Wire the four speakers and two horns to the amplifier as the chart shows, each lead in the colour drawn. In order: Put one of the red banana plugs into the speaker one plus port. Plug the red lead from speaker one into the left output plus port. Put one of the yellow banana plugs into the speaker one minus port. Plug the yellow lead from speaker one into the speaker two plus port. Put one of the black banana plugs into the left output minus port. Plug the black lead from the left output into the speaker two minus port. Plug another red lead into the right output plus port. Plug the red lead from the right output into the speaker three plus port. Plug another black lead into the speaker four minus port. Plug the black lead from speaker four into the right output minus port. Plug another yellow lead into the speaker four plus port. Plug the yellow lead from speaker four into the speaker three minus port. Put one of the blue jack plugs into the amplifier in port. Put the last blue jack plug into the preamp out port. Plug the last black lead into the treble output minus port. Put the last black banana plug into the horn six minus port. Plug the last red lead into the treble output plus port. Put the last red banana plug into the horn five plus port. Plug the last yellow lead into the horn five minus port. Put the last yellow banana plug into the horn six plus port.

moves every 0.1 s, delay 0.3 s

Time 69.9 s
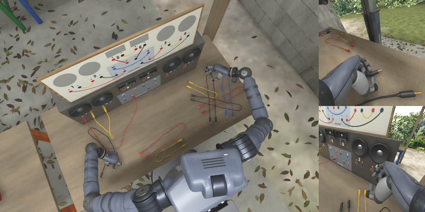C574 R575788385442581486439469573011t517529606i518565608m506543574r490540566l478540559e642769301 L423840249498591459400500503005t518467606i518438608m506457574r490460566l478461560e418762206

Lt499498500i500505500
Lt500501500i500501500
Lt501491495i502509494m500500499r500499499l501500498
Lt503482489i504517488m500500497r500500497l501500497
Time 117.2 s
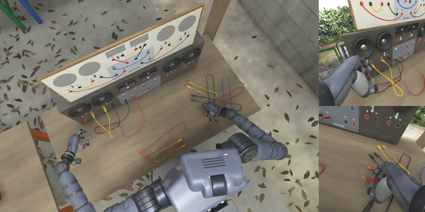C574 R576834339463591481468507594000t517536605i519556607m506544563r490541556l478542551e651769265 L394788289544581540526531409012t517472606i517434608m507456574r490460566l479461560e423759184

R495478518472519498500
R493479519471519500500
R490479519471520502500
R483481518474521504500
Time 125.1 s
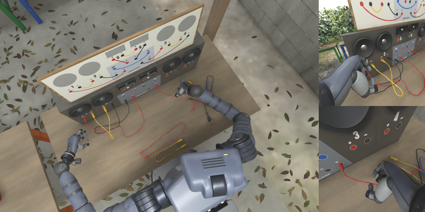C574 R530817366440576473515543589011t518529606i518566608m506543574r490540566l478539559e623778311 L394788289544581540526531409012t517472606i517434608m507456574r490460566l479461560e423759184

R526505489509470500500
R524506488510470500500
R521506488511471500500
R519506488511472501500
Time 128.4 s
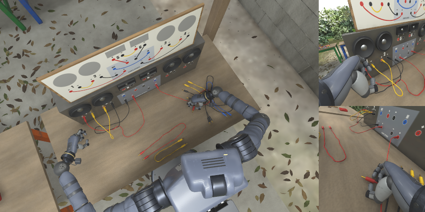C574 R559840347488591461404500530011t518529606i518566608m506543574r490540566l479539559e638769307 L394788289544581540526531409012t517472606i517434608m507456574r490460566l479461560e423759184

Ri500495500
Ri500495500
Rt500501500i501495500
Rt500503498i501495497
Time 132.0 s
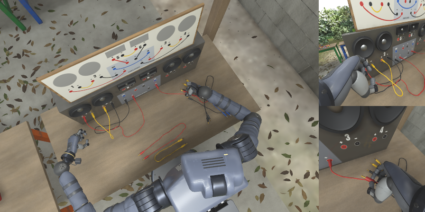C574 R540811366449585489535532588000t518536606i519556609m507545563r489543556l478542551e623779310 L394788289543581540526531409012t517472606i517434608m507456574r490460566l479461560e423759184

R472501515499533502500e442510507
R473501521499530502500e444503508
R474503528499520502500e452495511
R478504530499510501500e465491514
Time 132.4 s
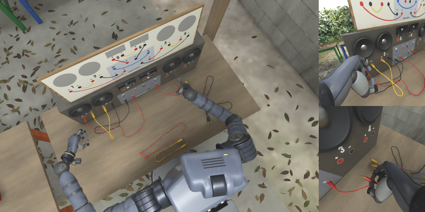C574 R526810372448584517575535556000t518536606i519556609m507545563r489543556l478542551e598786312 L394788289543581540526531409012t517472606i517434608m507456574r490460566l479461560e423759184

R485503524
R492502515
R497500506
R500500501
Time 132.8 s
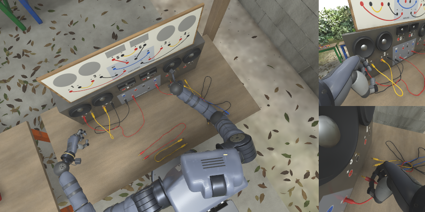C574 R516811384451583526584537539000t518536606i519556609m507545563r489543556l478542551e582784317 L394788289544581540526531409012t517472606i517434608m507456574r490460566l479461560e423759184

hold
hold
R500500500
R499499501501499501500
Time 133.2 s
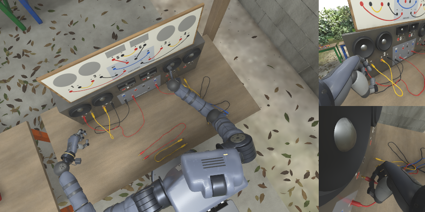C574 R516812385451583526584537539000t518536606i519556609m507545563r489543556l478542551e581783318 L394788289544581540526531409012t517472606i517434608m507456574r490460566l479461560e423759184

R498498502502496501500
R498498503502496501500
R498499504
R498500505
R497500505501500500500
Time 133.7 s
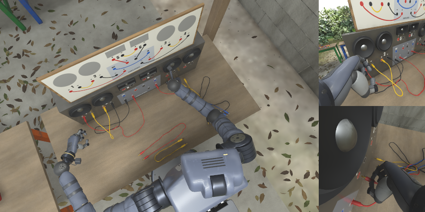C574 R515811386449582526582537543000t518536606i519556609m507545563r489543556l478542551e582783318 L394788289544581540526531409012t517472606i517434608m507456574r490460566l479461560e423759184

R498498505502500501500
R499497505503501502500
R500496505503502502500
hold
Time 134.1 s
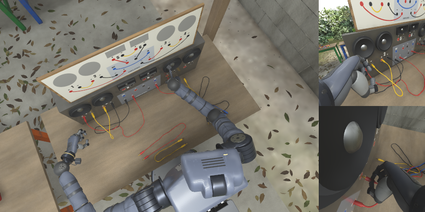C574 R514811388448581526582537544000t518536606i518556609m507545563r489543556l478542551e581783318 L394788289544581540526531409012t517472606i517434608m507456574r490460566l479461560e423759184

hold
R499498502501500501500
hold
hold
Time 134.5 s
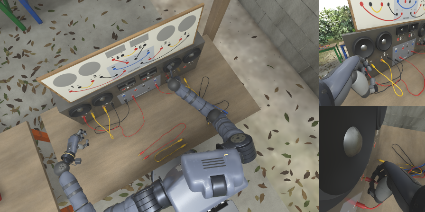C574 R514810389448580529582538544000t516537607i518556609m507545563r489543556l478542551e581783318 L394788289544581540526531409012t517472606i517434608m507456574r490460566l479461560e423759184

hold
hold
R498498503502502501500t506528478i507473476
R497497504503504501500t506529476i508471474
R496496506503505501500t507530475i508471473
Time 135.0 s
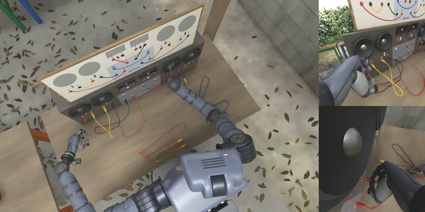C574 R514810389447579530582538544000t516537607i518557609m507545563r489543556l478542551e582783318 L394788289544581540526531409012t517472606i517434608m507456574r490460566l479461560e423759184

R495496508503506501500
R495497509502506501500i508470472
R495497511501504500500t507528476
R495498511500502500500
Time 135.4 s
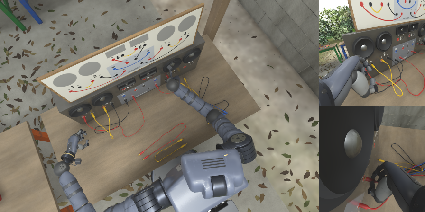C574 R513810390449578536584537539000t516538606i518558609m507545563r489543556l478542551e579783317 L394788289543581540526531409012t517472606i517434608m507456574r490460566l479461560e423759184

R496499509
hold
R497499509
hold
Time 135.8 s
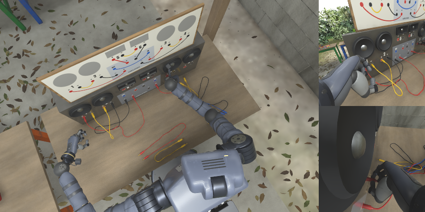C574 R512809392450578537585537536000t515539605i518560609m507545563r489543556l478542551e576782318 L394787288543581540526531409012t517472606i517434608m507456574r490460566l479461560e423759184

hold
R498499506500499500500t506521485i506473482
R500499503500498500500t502508496i502489496
R500500501500497500500t500499500i500501500
R500500499500497500500t500498500i500503500
R500500498t500497499i499504499
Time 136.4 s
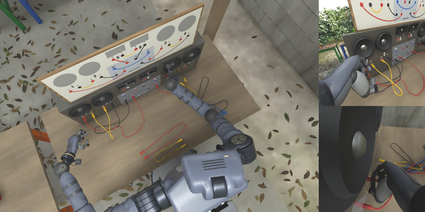C574 R512809392450578537585537537000t515539605i518559609m507545563r489543556l478542551e577782318 L394788289543581540526531409012t517472606i517434608m507456574r490460566l479461560e423759184

R501500497500499500500t500496500i500504500
R505496495t501492501i499506499m500499505r500498504l501498503
R511491492500498500500t502493502m500498507l500499503e514501500
R522483488500492498500t502495501i500501499m500498507r500498507l501498505e529500501
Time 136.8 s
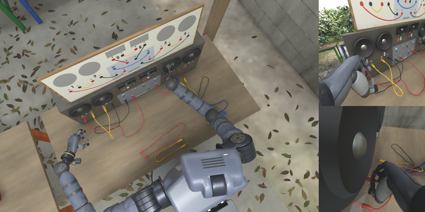C574 R512809391449578535584537540004t515536605i518563609m507545563r489543556l478542551e578783318 L394788289544581540526531409012t517472606i517434608m507456574r490460566l479461560e423759184

R532478487501485497500m500500506r500500504l500499503e542500501
R537479491501477497500t501499500i500498500m500500504r500500502l500500502e553496501
R538482496500471498500m500500503r500500502l500500502e559489501
R539484501499469499500e560483501
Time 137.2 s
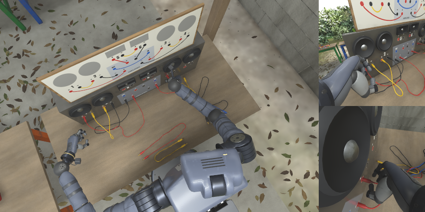C574 R519804387447579531581535547011t516529606i517567608m507543570r490541561l478540555e590783318 L393788289544581540526531409012t517472606i517434608m507456574r490460566l479461560e423759184

R539486504499469500500r500500502e557479500
R538488506500469500500r500500502l501500501e552476499
R537489506502470499500l501500501
R536490505505471498500
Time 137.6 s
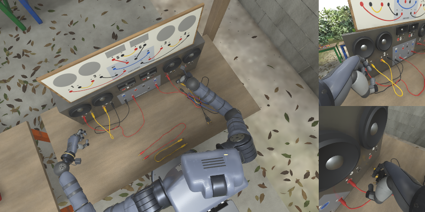C574 R537796385441580505551533579011t517528606i517566608m507543574r490541564l478540558e615776318 L394788289544581540526531409012t517472606i517434608m507456574r490460566l479461560e423759184

R535491504509472498500r500499501l500500501
R532493502513473499500
R530494501515474500500
R526495500517476501500
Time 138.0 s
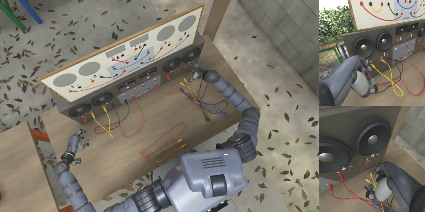C574 R551792386444582487518528594011t517528606i517566608m507543574r490541565l479540559e634766316 L394788289544581540526531409012t517472606i517434608m507456574r490460566l479461560e423759184

R523496499517478503500
R519497498515480504500
R516497499514481505500
R513498500513482506500
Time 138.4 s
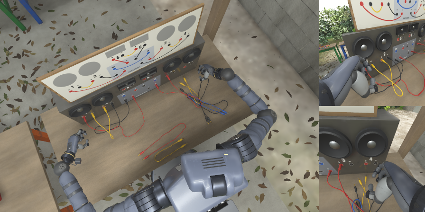C574 R563789387449585487482505598011t517528606i517566608m507543574r490540566l478540559e647757308 L394788289544581540526531409012t517472606i517434608m507456574r490460566l479461560e423759184

R512499500512482506500
R511499500510482506500
R509499500508482506500
R507499501506486504500
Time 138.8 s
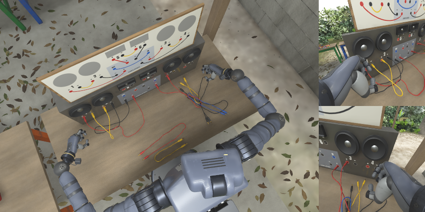C574 R570788387446584490457483589011t517528606i517566608m507543574r490540566l478540559e650758303 L394788289544581540526531409012t517472606i517434608m507456574r490460566l479461560e423759184

R505499501504491502500
R502500500502495501500
hold
R500500500
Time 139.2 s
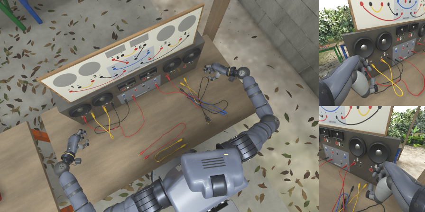C574 R574788387443581486439470573011t517528606i517566608m507543574r490540566l478540559e646763304 L394788289544581540526531409012t517472606i517434608m507456574r490460566l479461560e423759184

hold
R500500500500501500500
R499501500499504499500
R498502501498508497500
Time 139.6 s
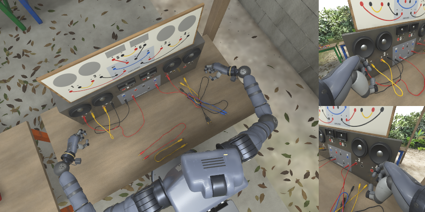C574 R574788387443581486438469572011t517528606i517566608m507543574r490540566l478540559e645763304 L394788289544581540526531409012t517472606i517434608m507456574r490460566l479461560e423759184

R496503503495512494500
R493505505493516491500
R490507508490517489500
R488508511487517488500
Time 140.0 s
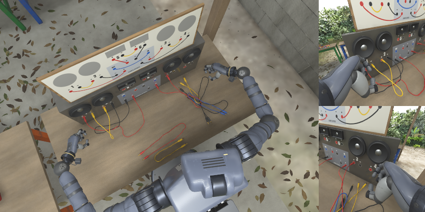C574 R573789388446584489447477582011t517528606i517566608m507543574r490540566l478540559e647761304 L394788289544581540526531409012t517472606i517434608m507456574r490460566l479461560e423759184

R486510514484519486500
R483514516481521486500
R478518515479523487500
R474522511480524489500
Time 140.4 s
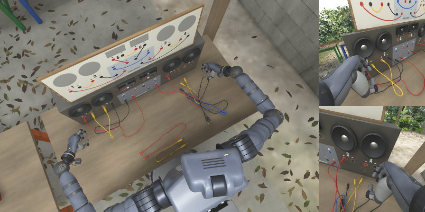C574 R569793392458589485465500594011t517528606i517566608m507543574r490540566l478540559e646754312 L394788289543581540526531409012t517472606i517434608m507456574r490460566l479461560e423759184

R472525503487526493500
R472528493496528497500
R475528484506527499500
R479526478512525499500
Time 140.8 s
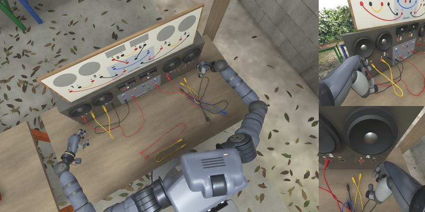C574 R557804396463589475507529595011t517528606i517566608m507543574r490540566l478540559e629761324 L394788289544581540526531409012t517472606i517434608m507456574r490460566l479461560e423759184

R481524476515523498500
R483524477516523497500
R484525480514524496500
R486525484510524496500
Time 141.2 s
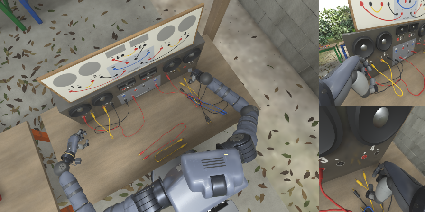C574 R549814389460592501537516591011t517528606i517566608m507543574r490540566l478540559e624772317 L394788289543581540526531409012t517472606i517434608m507456574r490460566l479461560e423759184

R490522490506518498500
R495517495502510499500
R499510499500505499500
hold
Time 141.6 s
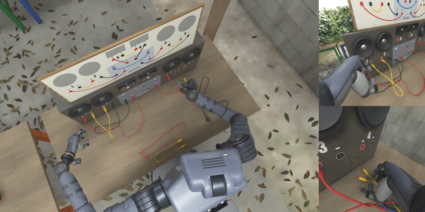C574 R542825382469591527566500575011t517528606i517566608m507543574r490540566l478540559e611784309 L394788289544581540526531409012t517472606i517434608m507456574r490460566l479461560e423759184

hold
hold
R499506499
R497512498
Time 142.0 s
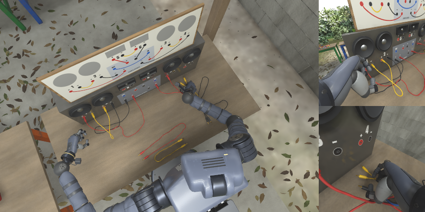C574 R542826382471591528568500573011t517528606i517566608m507543574r490540566l478540559e609786309 L394788289543581540526531409012t517472606i517434608m507456574r490460566l479461560e423759184

R496515498
R496515498
R495519497500499501500
R495521497
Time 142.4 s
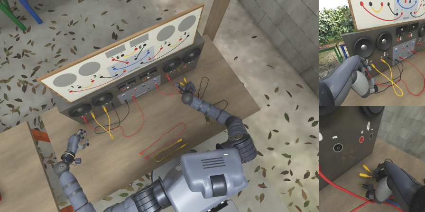C574 R541830382471592528568500573011t517528606i517566608m507543574r490540566l478540559e608787308 L394788289544581540526531409012t517472606i517434608m507456574r490460566l479461560e423759184

R497517498
R499510499
R500506499
R501504500
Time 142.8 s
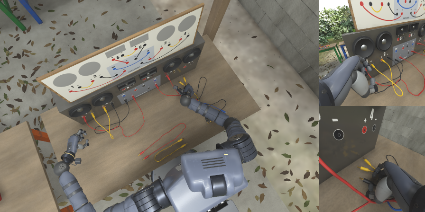C574 R539839381470591527567500574011t517528606i517566608m507543574r490540566l478540559e605788306 L394788289544581540526531409012t517472606i517434608m507456574r490460566l479461560e423759184

hold
hold
R500500500t500505500i501495500
R500499500
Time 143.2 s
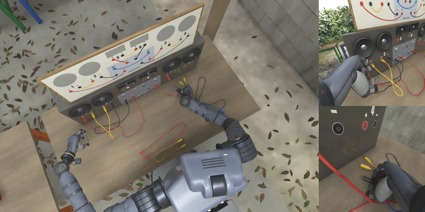C574 R539840381469591527567500574011t518528606i517566608m507543574r490540566l478540559e605789305 L394788289544581540526531409012t517472606i517434608m507456574r490460566l479461560e423759184

Ri501495500
Ri500495500
Rt500501500i500495500
Rt500502500i500495500
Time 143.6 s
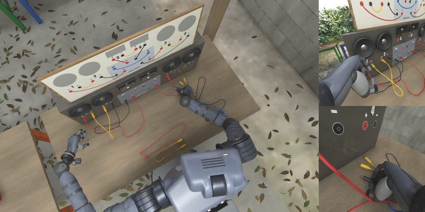C574 R539840381470591527567501574005t518532606i518561608m507543574r490540566l478540559e605789305 L394788289544581540526531409012t517472606i517434608m507456574r490460566l479461560e423759184

Rt500503500i500499500
Rt501509496i502491495m500500499r500500499l501500499
Rt502518489i504482488m500500497r500500497l501500498
Rt504525482i506476481l501500497
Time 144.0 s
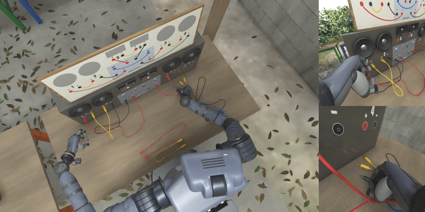C574 R539839381470591527567500574002t518534607i518557608m507543574r490540566l478540559e605789305 L394788289544581540526531409012t517472606i517434608m507456574r490460566l479461560e423759184

Rm500500497r500500497
Ri506476481m500500497r500500497l501500498
Rt504525482m500500497r500500497l500500498
Ri506475481m500500497r500500497l500500498
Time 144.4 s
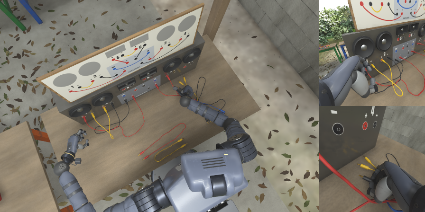C574 R539839381470591527567500574000t517536606i518556608m507543570r490540563l479540556e605789305 L394788289544581540526531409012t517472606i517434608m507456574r490460566l479461560e423759184

hold
Rt504525481i506474480m500500497r500501497l500501498
hold
R501497500
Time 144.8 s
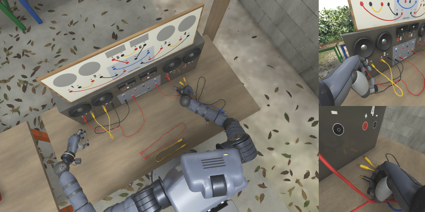C574 R539839381470591527567500574000t517536607i518556609m507543567r490540560l479540554e605789305 L394788289544581540526531409012t517472606i517434608m507456574r490460566l479461560e423759184

R501491500500501500500t504526481i506474479m500501498r500501498l500501498
R505479502499503501500e505496505
R511465504498507503500e509493508
R521457509498510505500t505526480m500501499r500501499
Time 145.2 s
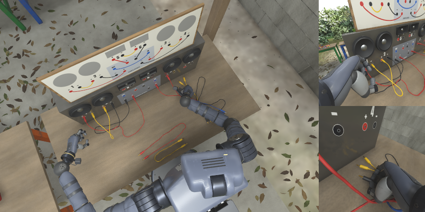C574 R540838381470591527568500574000t517536607i518556609m507544565r490541558l478541552e605789305 L394788289544581540526531409012t517472606i517434608m507456574r490460566l479461560e423759184

R532455516497513507500
R539459526496515508500
R539467536497517508500e507487516
R530479542498515507500
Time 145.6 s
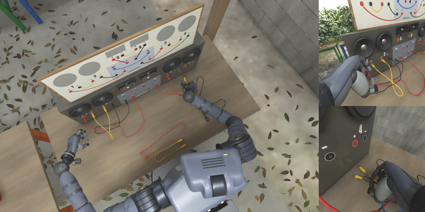C574 R550819386467590529579510561000t517536607i518556609m507545563r490542556l478542551e611785308 L394788289544581540526531409012t517472606i517434608m507456574r490460566l479461560e423759184

R514492544498512506500
R502500538499508504500
R496502525
R495502513
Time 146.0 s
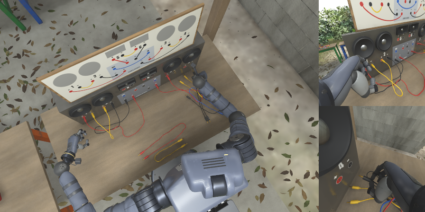C574 R561811404464587533588520543000t517536607i518556609m507545563r490542556l478542551e609780316 L394788289543581540526531409012t517472606i517434608m507456574r490460566l479461560e423759184

R497501504500500500500
hold
R501500500
hold
